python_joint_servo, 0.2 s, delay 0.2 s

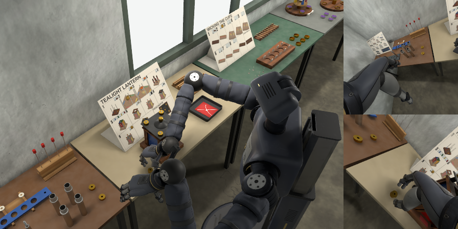R joints 98 8 -118 97 58 -75 115, 539 12 48, -1 -1 -100, 97 -25 -1, 40, tips 15 19 125, 24 74 126, 6 74 126, -10 40 66, -21 39 60. L joints 67 64 -18 119 76 -113 38, 443 343 348, 0 0 -100, -100 0 0, 96, tips 15 12 123, 21 -106 124, 4 -106 125, -13 -107 122, -28 -104 102. Torso joints 607. Base. Camera 205 870 1287, 18 -69 -70, -97 -26 0
right.servo_j([1.710, 0.131, -2.054, 1.693, 1.010, -1.303, 1.999])
right.gripper.move(0.040)
right.move_thumb(0.015, 0.019, 0.125)
right.move_index(0.024, 0.074, 0.126)
right.move_middle(0.006, 0.074, 0.126)
right.move_ring(-0.010, 0.040, 0.066)
right.move_little(-0.021, 0.039, 0.060)
left.servo_j([1.171, 1.111, -0.318, 2.085, 1.331, -1.974, 0.658])
left.gripper.move(0.096)
left.move_thumb(0.015, 0.012, 0.123)
left.move_index(0.021, -0.106, 0.124)
left.move_middle(0.004, -0.106, 0.125)
left.move_ring(-0.013, -0.107, 0.122)
left.move_little(-0.028, -0.104, 0.102)
torso.move(0.607)
base.move(0.000, 0.000, 0.000)

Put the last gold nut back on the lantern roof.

right.servo_j([1.694, 0.142, -2.053, 1.697, 0.979, -1.294, 1.993])
right.move_little(-0.021, 0.039, 0.059)
left.servo_j([1.172, 1.110, -0.319, 2.084, 1.330, -1.976, 0.658])
